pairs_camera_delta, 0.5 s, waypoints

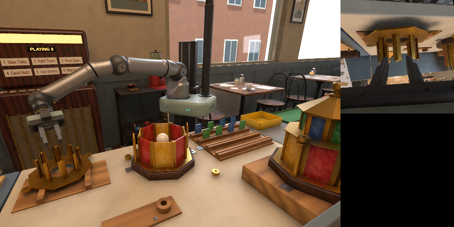R -414 95 626, 56 68 -48, 78 -22 59, 32. Base. Camera 362, -2 -95 -32

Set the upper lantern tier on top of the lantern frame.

position x=+25 y=+30 z=-23 rotation rx=+0.1 ry=+0.2 rz=+0.1 | base forward=+0 left=+0 turn_left=+0.0
